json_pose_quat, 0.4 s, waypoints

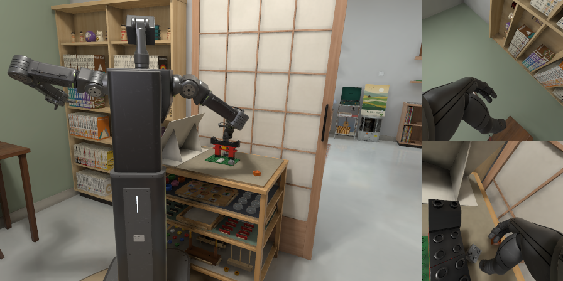R 514 -449 101, -9 -1 -100, 99 11 -9, 41, tips 12 12 104, 20 66 105, 5 66 105, -8 34 55, -18 33 50. L 441 600 346, 54 45 -71, -55 -45 -71, 41, tips 13 -12 104, 20 -66 105, 5 -66 105, -8 -33 55, -18 -33 50. Base. Camera -1232 -242 578, 97 -6 -25, -5 -100 3
{"right": {"position": [0.514, -0.449, 0.101], "rotation": [0.031, -0.668, -0.743, 0.035], "gripper": 0.041, "thumb": [0.012, 0.012, 0.104], "index": [0.020, 0.066, 0.105], "middle": [0.005, 0.066, 0.105], "ring": [-0.008, 0.034, 0.055], "little": [-0.018, 0.033, 0.050]}, "left": {"position": [0.441, 0.600, 0.346], "rotation": [0.347, -0.837, 0.392, -0.160], "gripper": 0.041, "thumb": [0.013, -0.012, 0.104], "index": [0.020, -0.066, 0.105], "middle": [0.005, -0.066, 0.105], "ring": [-0.008, -0.033, 0.055], "little": [-0.018, -0.033, 0.050]}, "base": [0.000, 0.000, 0.000]}

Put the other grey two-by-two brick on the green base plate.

{"right": {"position": [0.515, -0.446, 0.031], "rotation": [0.028, -0.665, -0.745, 0.032], "thumb": [0.012, 0.013, 0.104], "little": [-0.018, 0.033, 0.049]}, "left": {"position": [0.441, 0.599, 0.346], "little": [-0.017, -0.032, 0.050]}}
